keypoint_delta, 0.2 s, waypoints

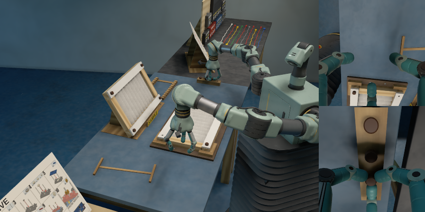R 355 1037 2166, 0 100 0, 77 0 63, 14, tips 0 -16 132, 12 7 132, -13 7 132. L 87 855 1164, 0 100 0, -96 0 -29, 68, tips 0 42 147, 37 -21 146, -36 -21 146. Base. Camera 1886, 0 50 87, 100 0 0

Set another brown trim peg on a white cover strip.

R500472500511501510490501492t500502499i496498498m505497497 L500500500t500499500i500500500m500500500 B500500500
